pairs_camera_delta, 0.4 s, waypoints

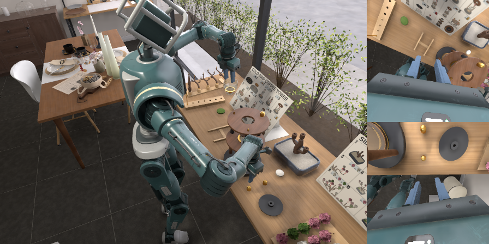R 280 240 1064, 6 75 66, 56 52 -64, 36. L 233 -221 1217, 19 69 70, 57 51 -65, 36. Base. Camera 1053, -7 -75 -66

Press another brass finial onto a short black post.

R: position x=+37 y=+39 z=+71 rotation rx=-0.6 ry=-7.4 rz=-7.1 | L: position x=-70 y=-71 z=+71 rotation rx=-2.1 ry=-2.1 rz=+2.5 | base forward=+0 left=+0 turn_left=+0.0
